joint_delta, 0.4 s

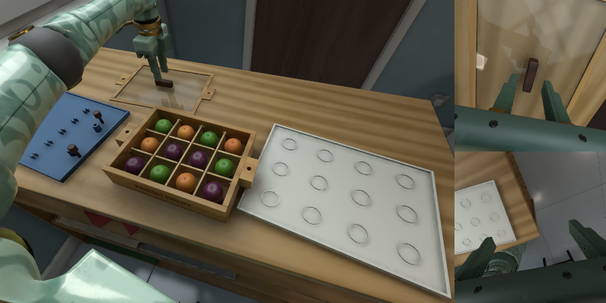R joints 136 52 -99 76 -131 143 148, 543 -385 303, 0 0 -100, 0 -100 0, 110. L joints 92 41 -65 38 109 -115 -46, 641 479 53, 0 -1 -100, 98 20 0, 36. Torso joints 215. Base. Head 26 52. Camera 189 33 440, 55 27 -79, 44 -90 0

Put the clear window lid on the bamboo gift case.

L490499501500490515493500 B500500500
